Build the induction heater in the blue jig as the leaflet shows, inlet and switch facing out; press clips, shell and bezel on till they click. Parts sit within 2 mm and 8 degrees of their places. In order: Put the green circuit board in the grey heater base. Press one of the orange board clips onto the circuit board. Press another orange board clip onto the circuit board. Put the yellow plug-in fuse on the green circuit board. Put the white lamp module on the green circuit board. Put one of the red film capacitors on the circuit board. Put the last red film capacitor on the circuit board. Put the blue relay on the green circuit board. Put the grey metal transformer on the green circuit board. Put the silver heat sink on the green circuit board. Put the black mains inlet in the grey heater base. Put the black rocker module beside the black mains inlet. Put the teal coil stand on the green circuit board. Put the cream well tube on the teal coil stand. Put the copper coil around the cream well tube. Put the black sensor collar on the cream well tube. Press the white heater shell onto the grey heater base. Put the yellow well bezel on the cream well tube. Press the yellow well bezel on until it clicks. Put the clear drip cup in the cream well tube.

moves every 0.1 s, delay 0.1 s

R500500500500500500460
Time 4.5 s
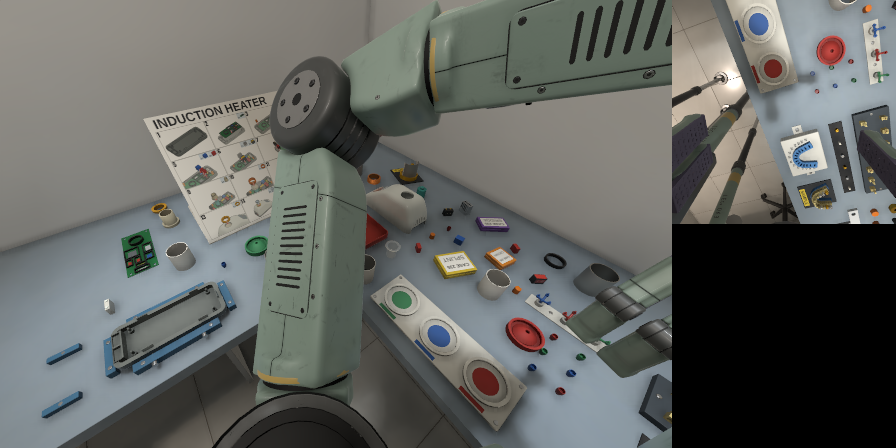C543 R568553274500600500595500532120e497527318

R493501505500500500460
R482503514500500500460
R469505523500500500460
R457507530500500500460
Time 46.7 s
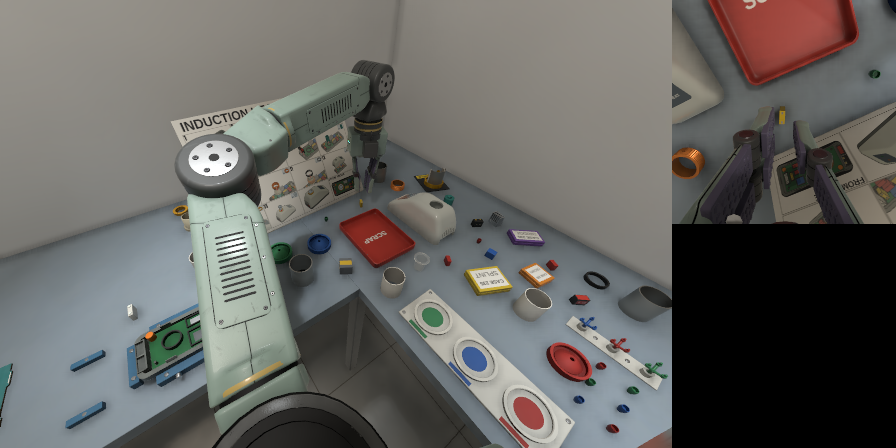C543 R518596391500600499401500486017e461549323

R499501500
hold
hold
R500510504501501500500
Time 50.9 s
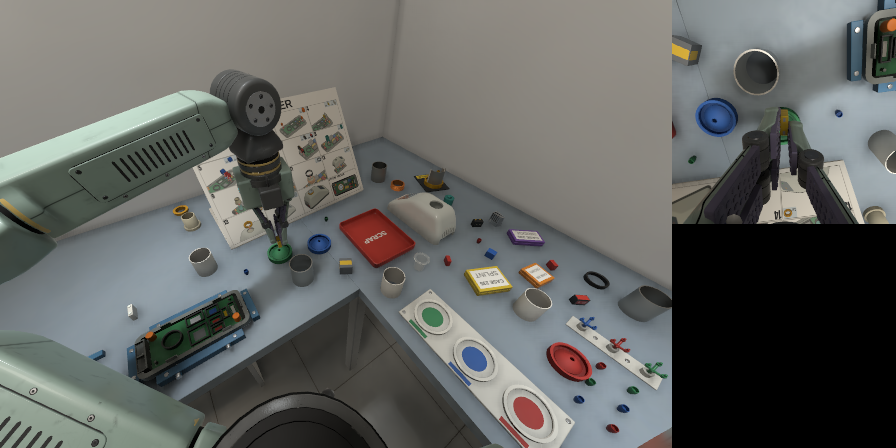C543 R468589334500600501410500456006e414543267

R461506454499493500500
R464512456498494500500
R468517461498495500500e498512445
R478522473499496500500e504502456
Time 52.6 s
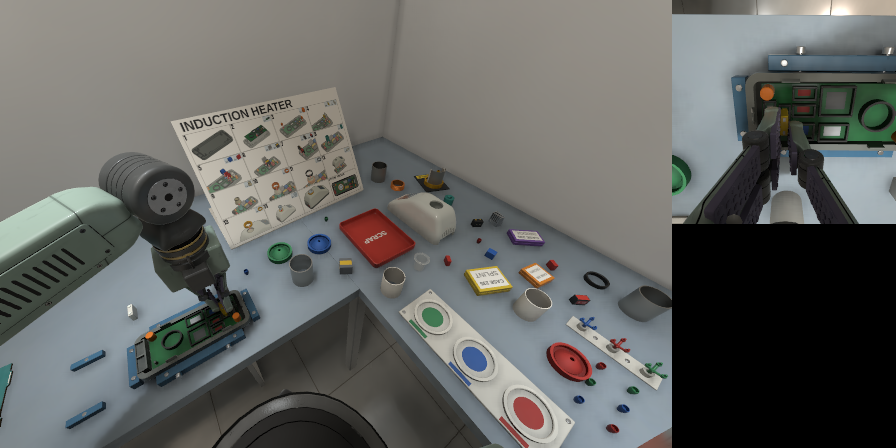C543 R447603308500600500417500444006e409554227

R500504500
R500504500
R500504500
hold
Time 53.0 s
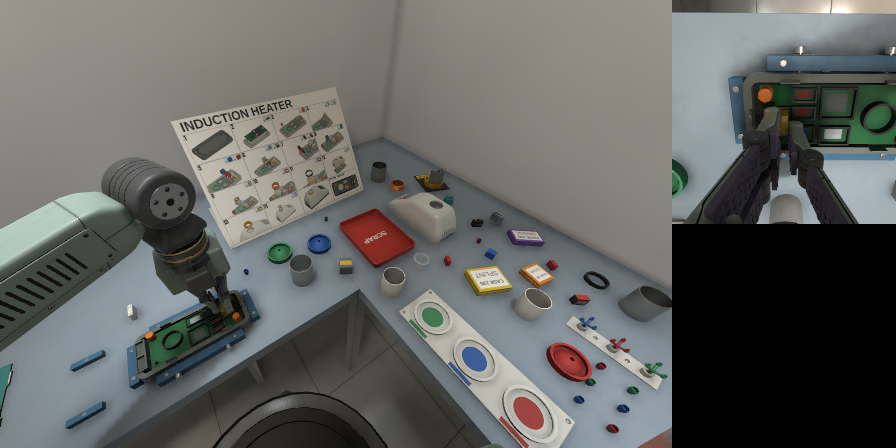C543 R447604308500600500417500444006e409555227

hold
hold
R500500500500500500507
hold
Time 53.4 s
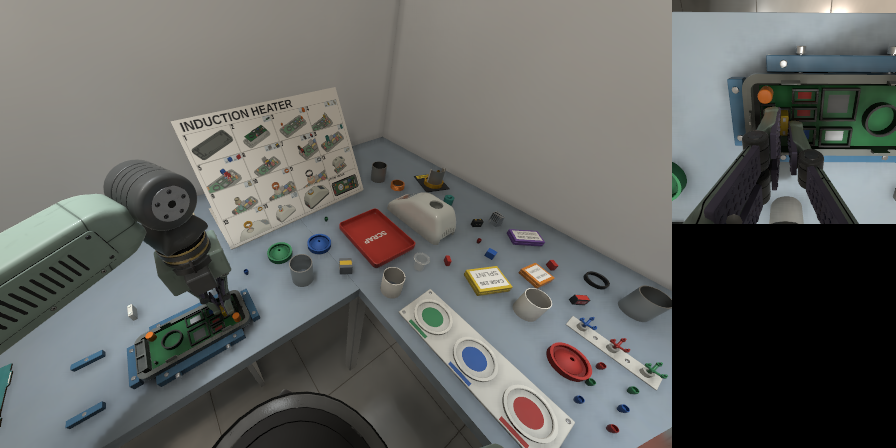C543 R447605308500600500417500444007e409555227

hold
hold
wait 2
R500491500500500500512
R498481500500502500500
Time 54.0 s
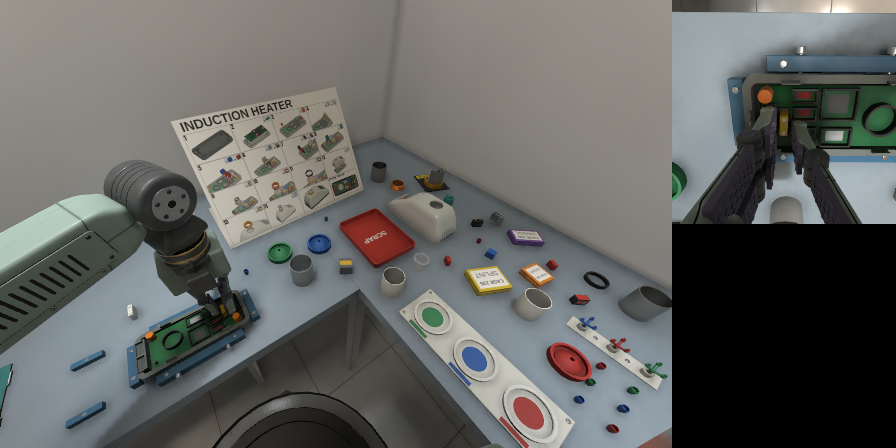C543 R447605308500600500417500444013e409555227

R488473499499513500500
R475471498500525500500e505492492
R467478498500531500500e504495488
R464487498500533500500e504497488
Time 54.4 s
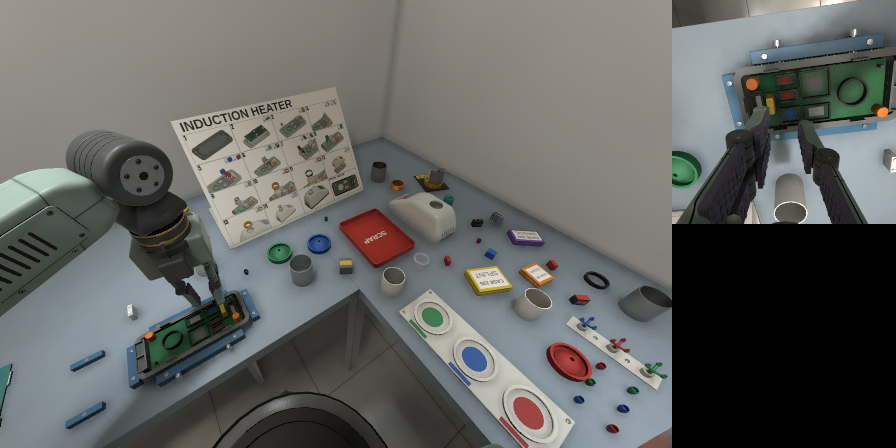C543 R441595308500600500408500461025e410552225

R462495498500535500500e505496488
R463498498500535500500e504497490
R464499498500535501500e503498493
R465500498500535501500e502499495
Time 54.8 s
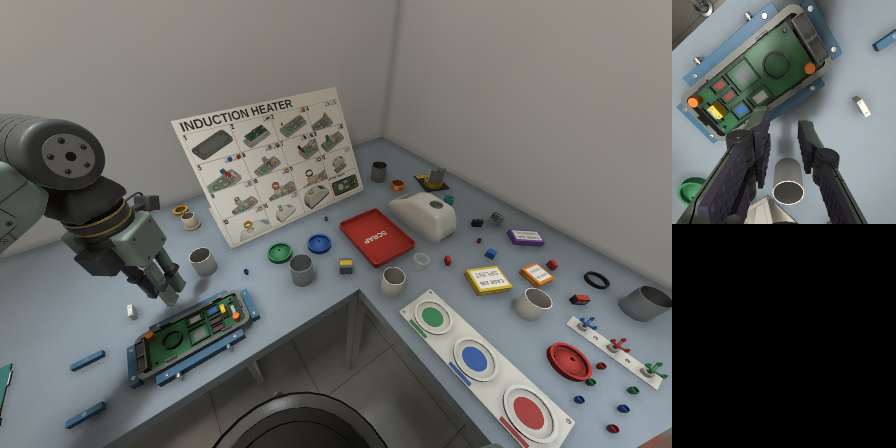C543 R425591307501600500401501510025e411551220

R465502498500534500500e502499495
R463503498500534500500e501500497
R462506498500532501500e499504498
R465508499501528501500e500500499
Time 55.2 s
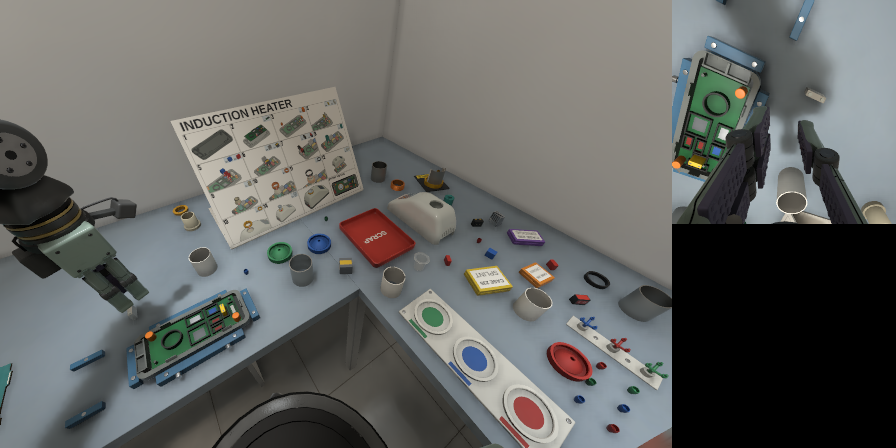C543 R410591306501600500418501558025e412551218

R474511499500522500500e500500499
R484511499500514501500
R493509500500508501500
R498505500
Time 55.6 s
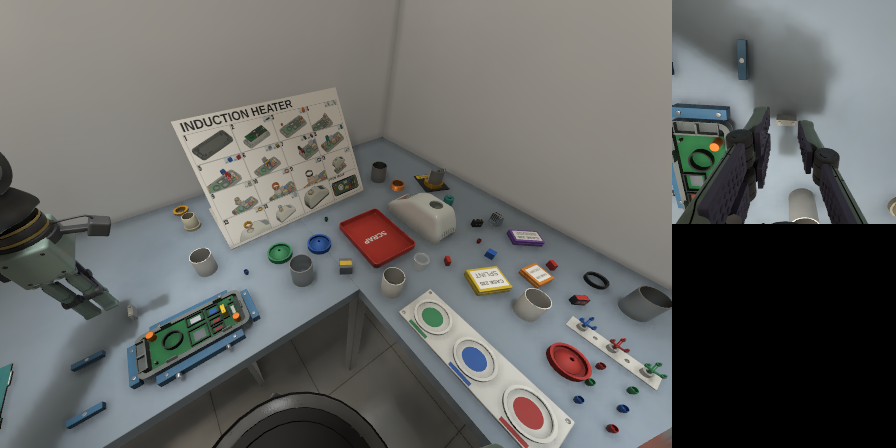C543 R398596306501600500441501581025e412552218

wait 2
R500500500
hold
R500501500500500500513
R502506502
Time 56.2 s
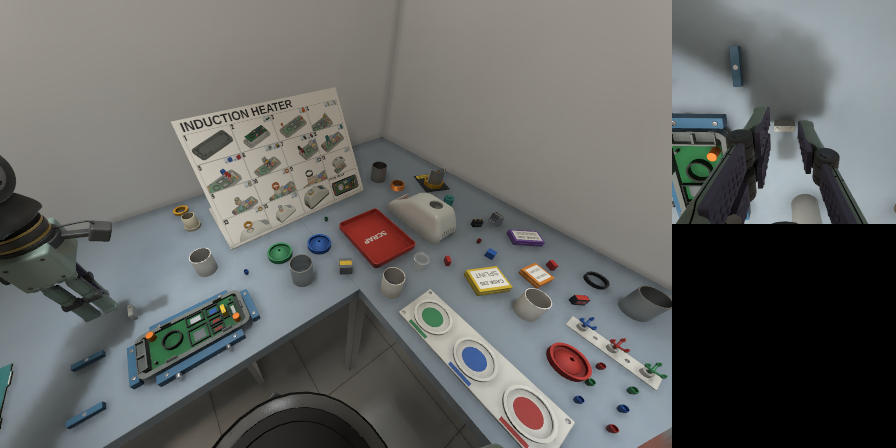C543 R397597306500600500443500582025e411553218

R504512503
R505514504
R505513504
R504512503
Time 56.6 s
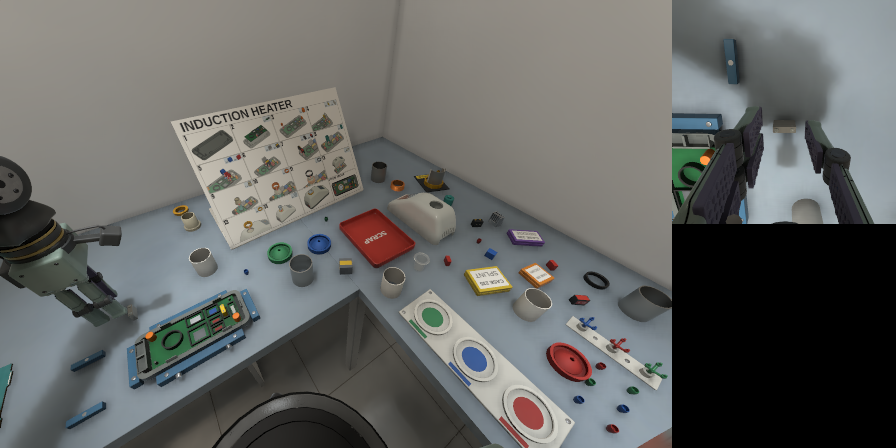C543 R399602307500600500444500583038e410556219

R503511502
R501509501
R500508500
R500507500
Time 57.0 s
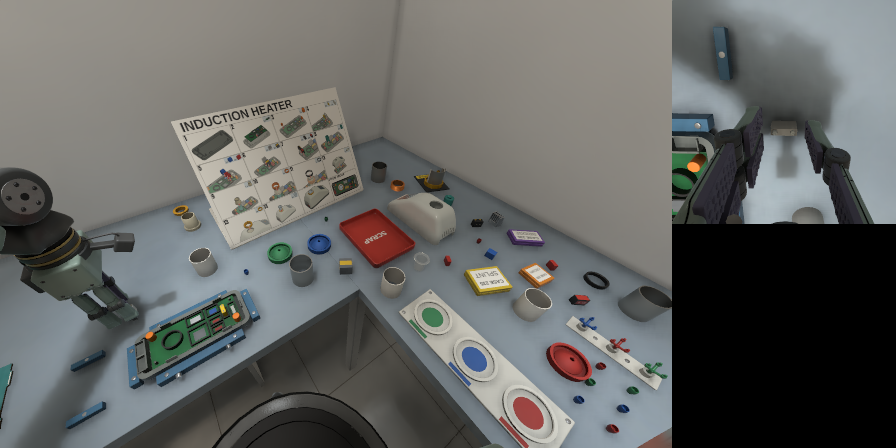C543 R400606308500600500444500583038e410557219

R500505500
R500503500
hold
hold
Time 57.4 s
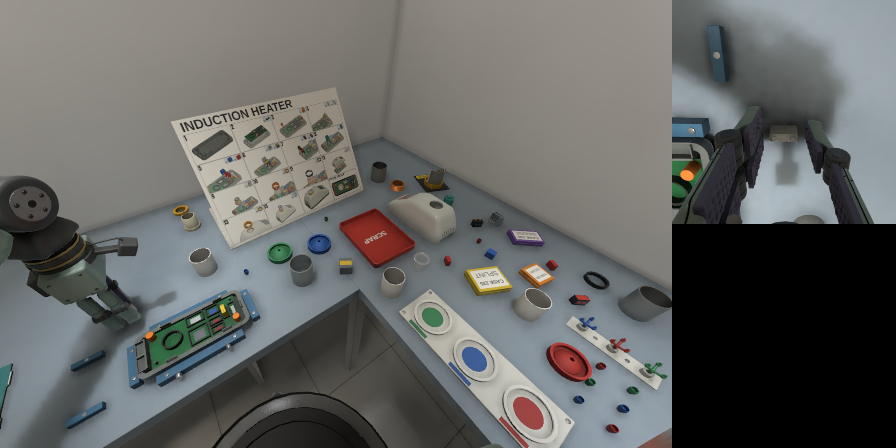C543 R400609308500600500443500582038e410558219

hold
R500500500500501500484
hold
hold
hold
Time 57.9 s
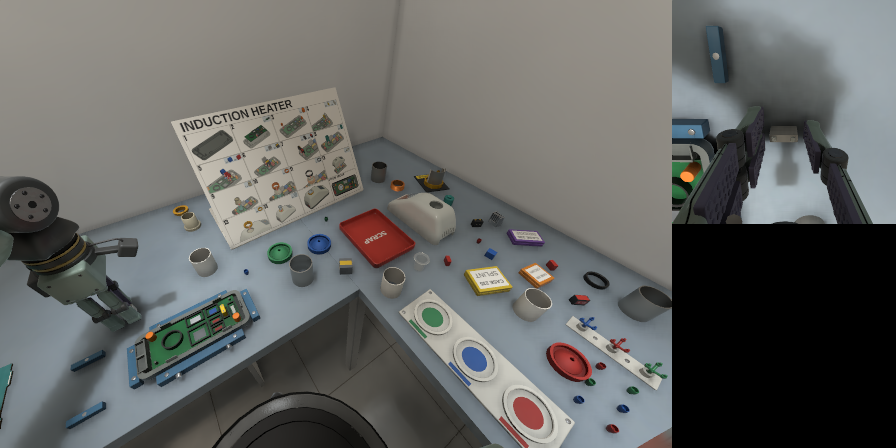C543 R400609308500600500444500583029e410558219

hold
hold
hold
hold
R500490500
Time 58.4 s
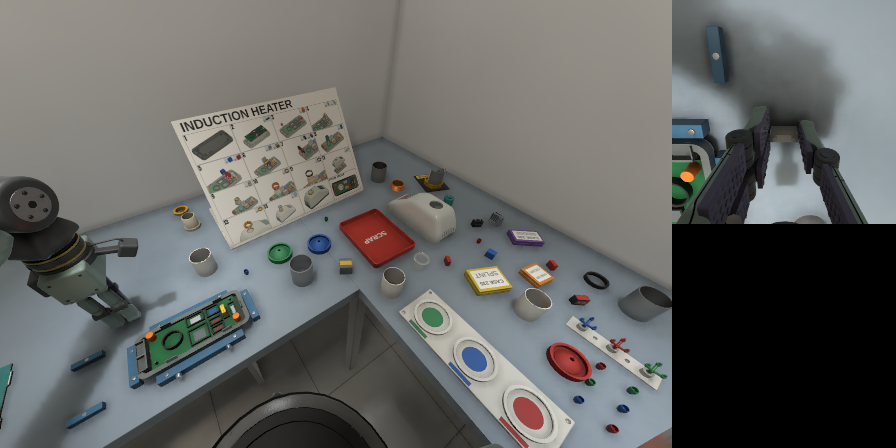C543 R400609308500600500444500583025e410558219

R502478500
R511464500
R522456500
R539462501
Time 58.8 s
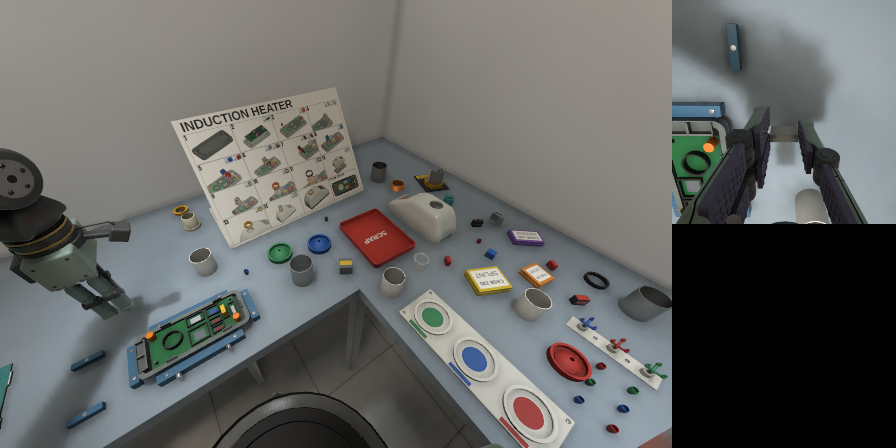C543 R403597308500600500444500583025e411554219

R554475501
R561489501
R562498501
R563506501e503487508
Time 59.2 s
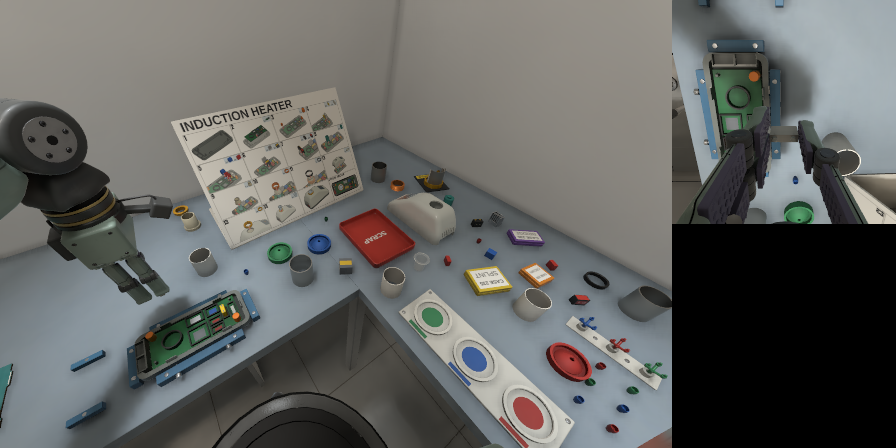C543 R426587308499600500444500583025e414545220

R559513501e497498514
R544522501e490514517
R526527501e490517512
R513523500e494512505
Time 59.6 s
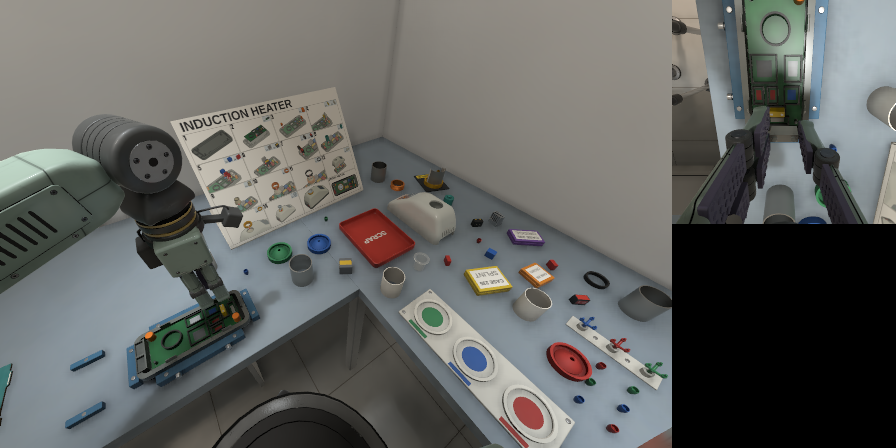C543 R448594308499600500444500583025e413544226

R504514500
R501509500
R500506500
hold
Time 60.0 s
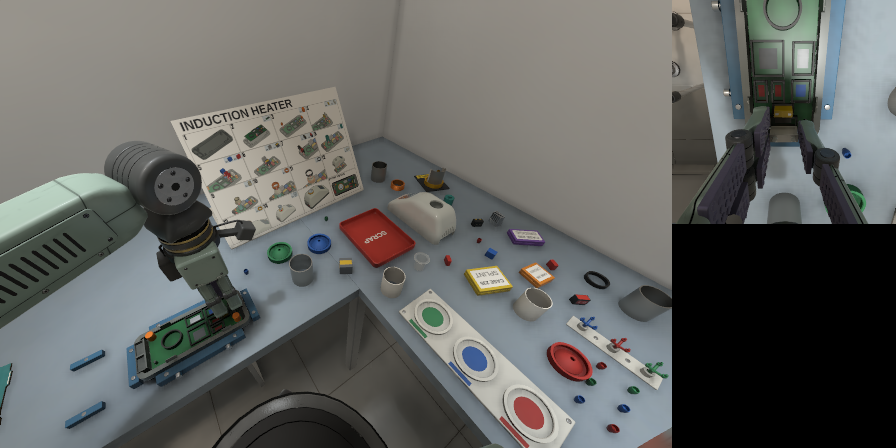C543 R450600308500600500444500583025e411547228

R500501500
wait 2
R499501499
R498502498
R498502498
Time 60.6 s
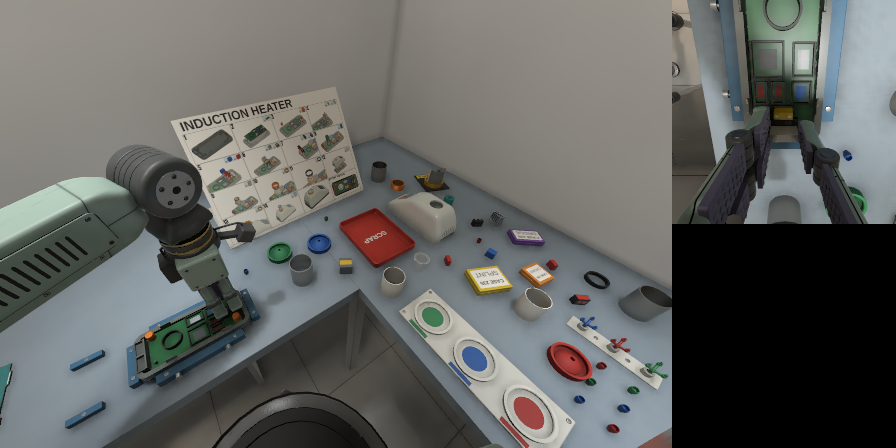C543 R450601308500600500444500583025e411548227

R500503499
R500504500
R500504500
R500504500
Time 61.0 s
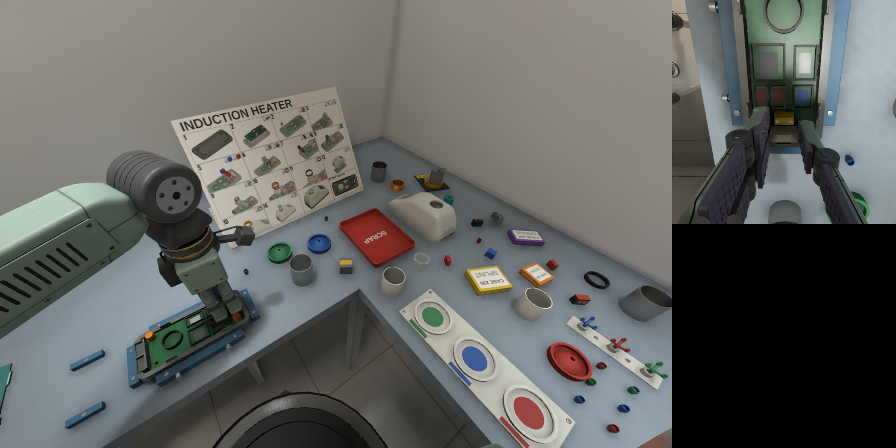C543 R449602308500600500444500583025e411549227

R500504500
hold
hold
R500501500500499500510
R500501500500499500507
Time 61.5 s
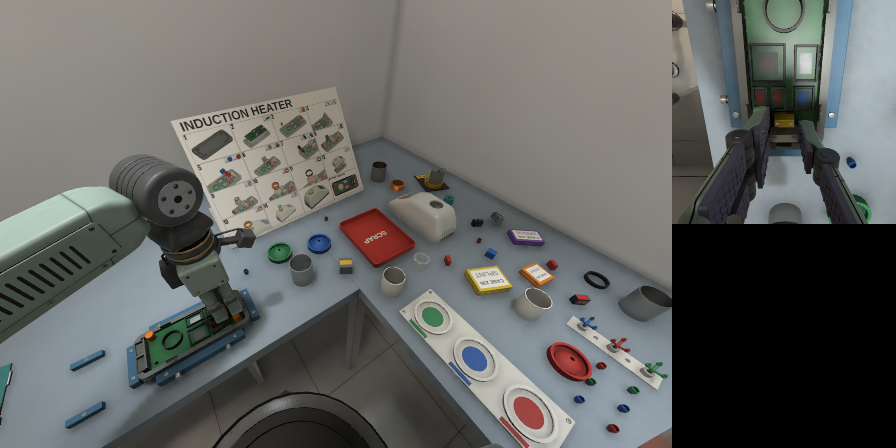C543 R449603308500600500444501583025e410549227

hold
hold
hold
hold
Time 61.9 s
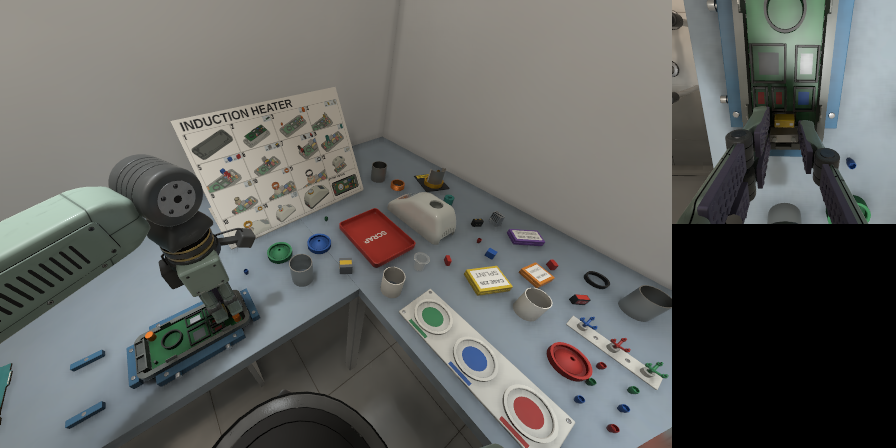C543 R449603308500600499444501583025e410549227

hold
hold
hold
hold
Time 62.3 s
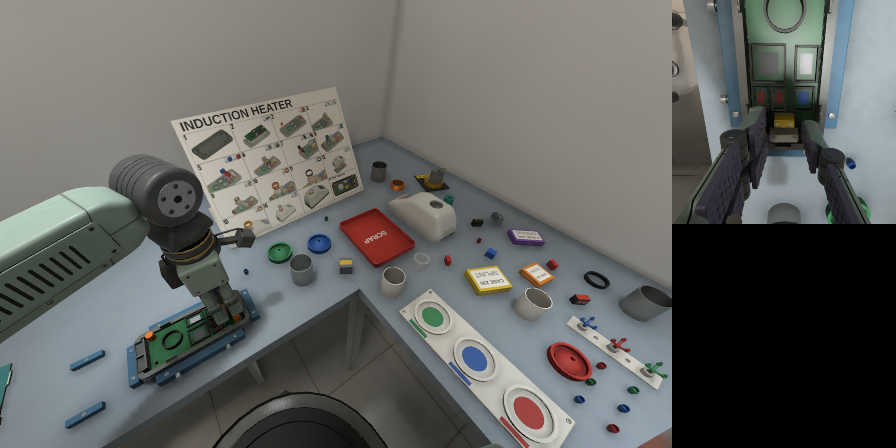C543 R449603308500600500444501583032e410549227

R500493500
R503484501500502500500
R518476506500509500500
R535472512500517500500
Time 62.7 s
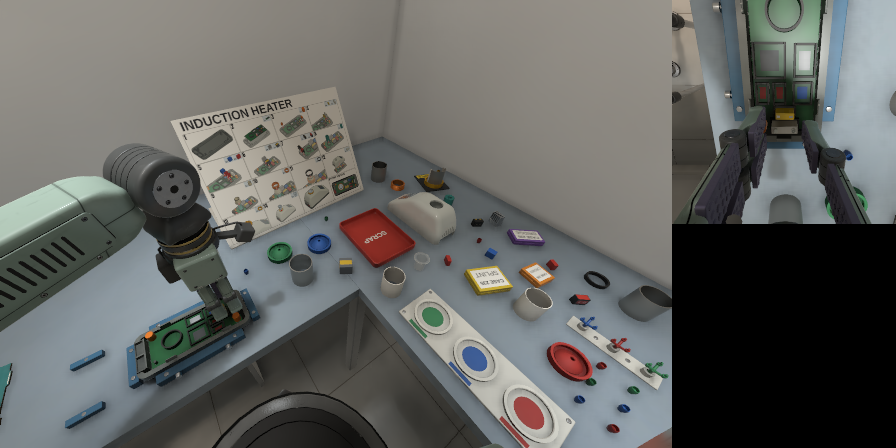C543 R451599308500600500446501584032e411548227

R548479517500524500500
R556488519500529500500
R559495520500532500500
R561498521500534499500e507505576
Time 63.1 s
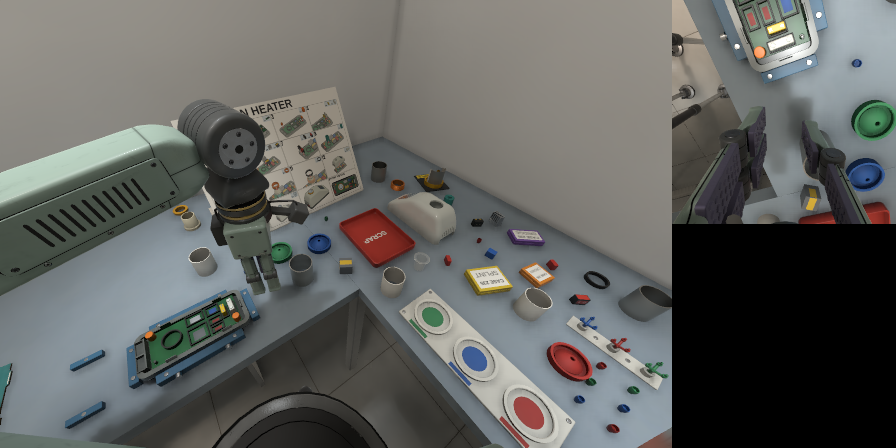C543 R472591315500600500480500598032e411542246

R562500521500536499500e513510580
R559501520500536499500
R559500520501537499500
R558500520501537499500
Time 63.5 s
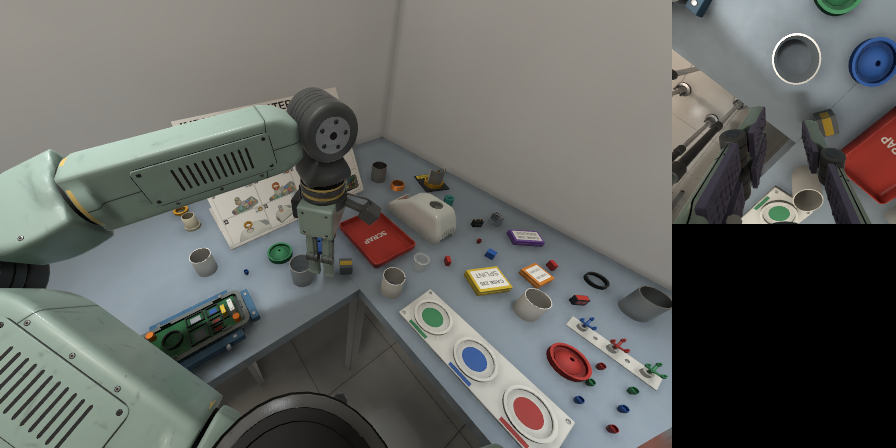C543 R498591324500600499534501594032e418543279

R558500520500536499500
R558500520500536499500
R560500521501536499500
R561501521501536499500
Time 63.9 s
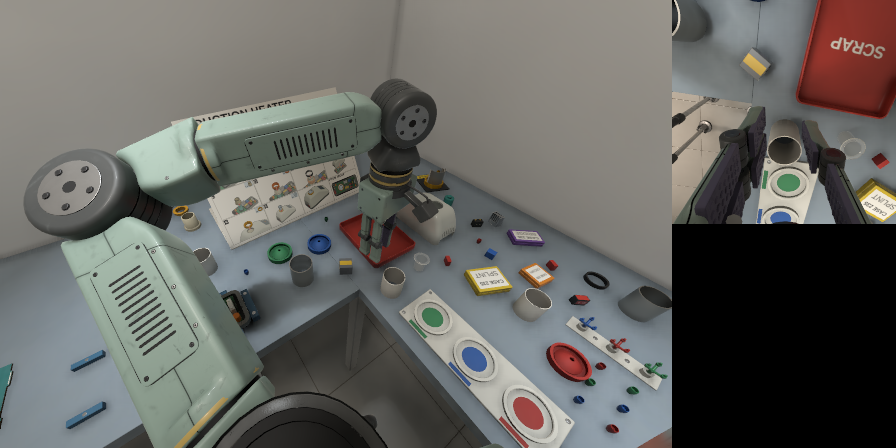C543 R524591333500600499578501563032e436544305

R561502521501534499500
R558504521501530499500
R552506519501525500500
R543509516501519500500
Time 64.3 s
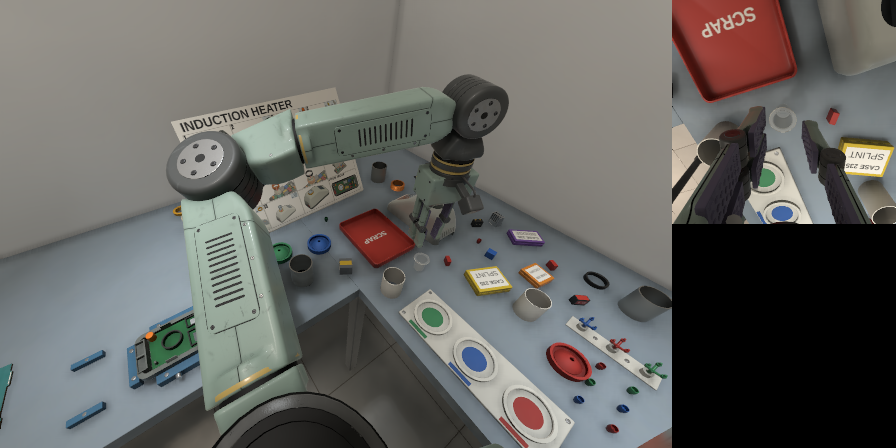C543 R549592341500600499598501519032e460547322

R530511512501513499500
R518512508501508499500
R508509504501505499500
R502505502
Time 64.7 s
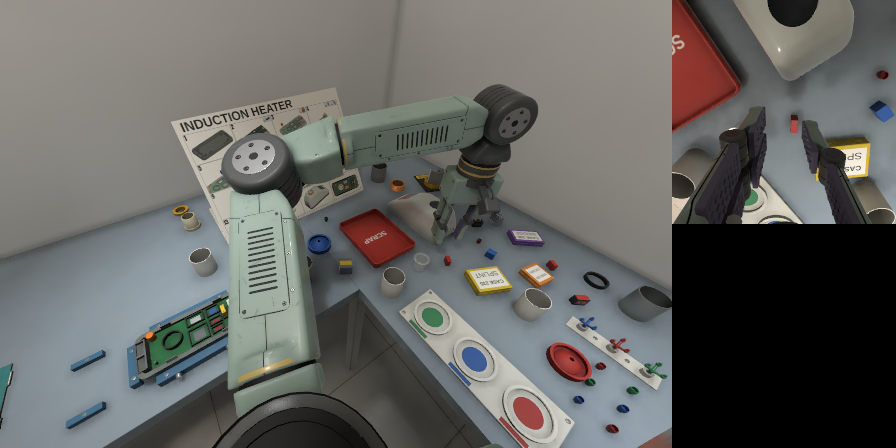C543 R561596345499600500600501501032e474550328

hold
hold
R500500500
hold
R501502499500500500489
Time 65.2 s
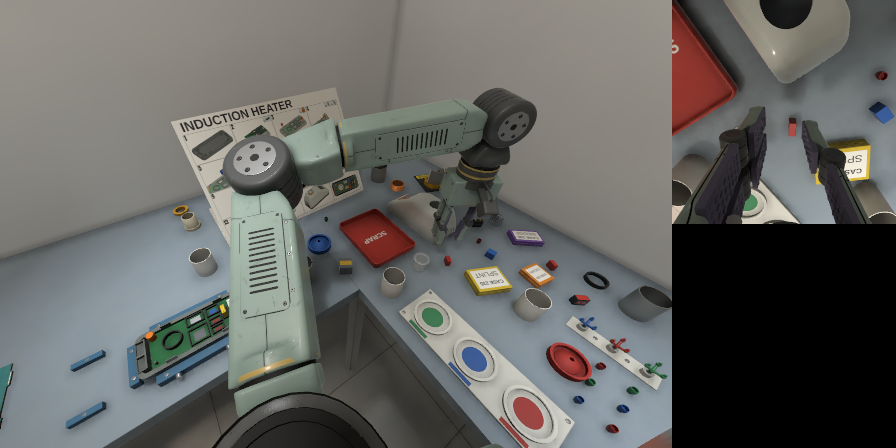C543 R561597346500600500600500500032e474551328

R503510496500501500500
R505518493500503500500
R506520492500503500500
R505518493500503500500
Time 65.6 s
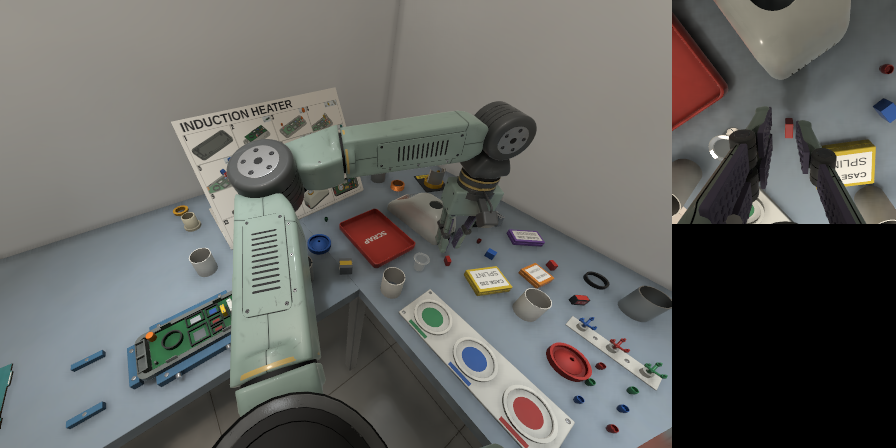C543 R563602343500600500600500497021e474553329

R503515496
R502513499
R500510500
R500507500
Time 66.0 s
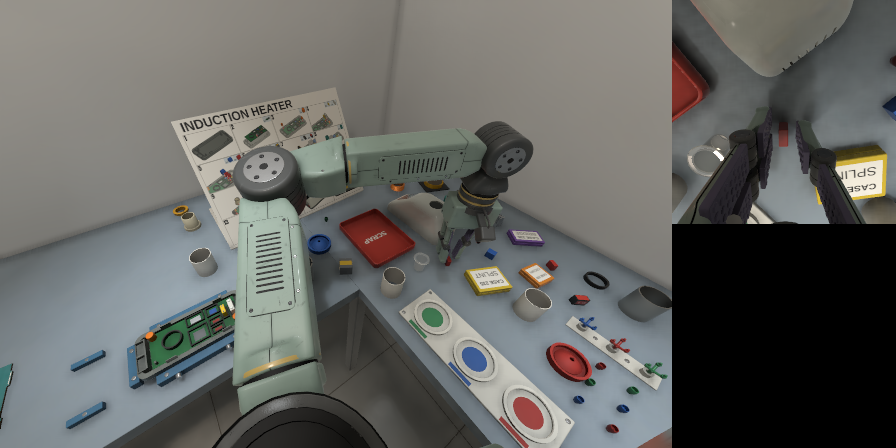C543 R564609342500600500600500495021e475557330

hold
hold
hold
R500500500500500500486
hold
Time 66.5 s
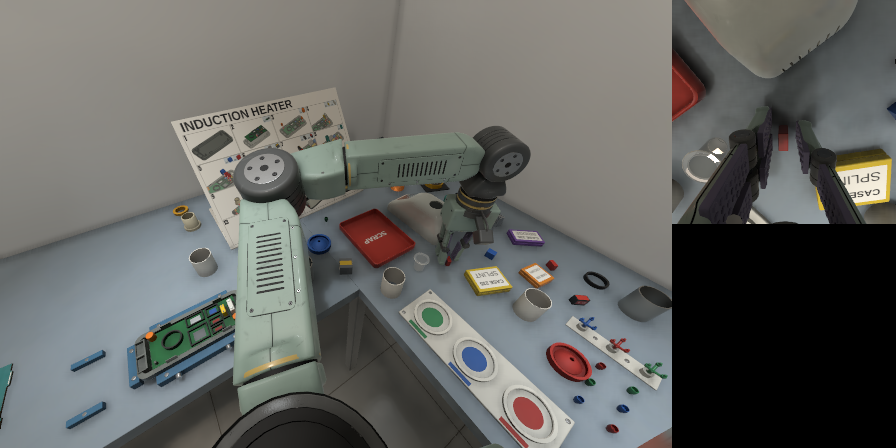C543 R564610342500600500600500495021e475557330

hold
hold
hold
hold
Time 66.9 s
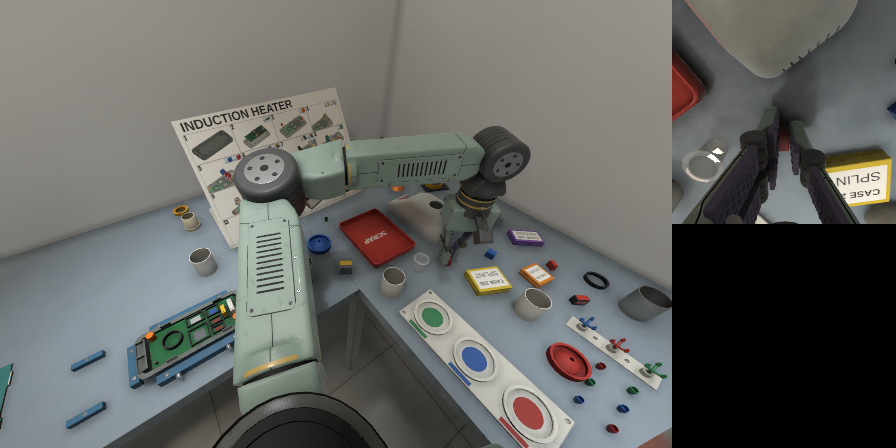C543 R564610342500600500600500495008e475557330

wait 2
R500489500
R498477499500499500500
R489465496500492500500
R478459493500485500500
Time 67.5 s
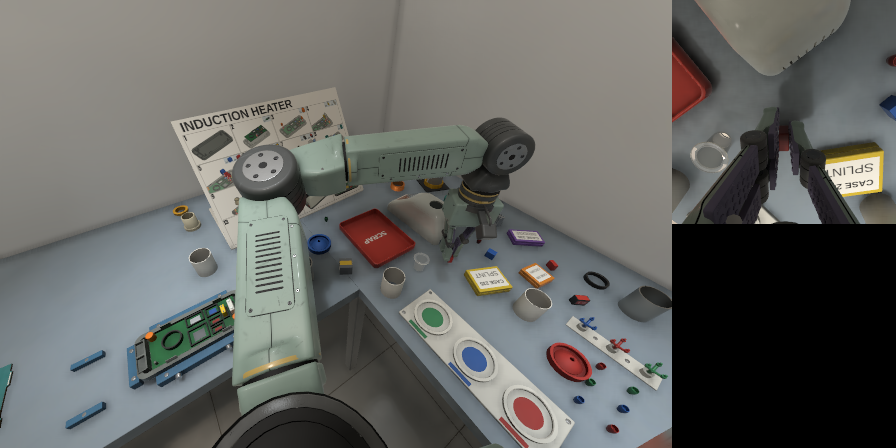C543 R564605342500600500600500496008e475555330

R463464488500480500500
R452476484500477500500
R445487482499474500500
R443493481499472500500
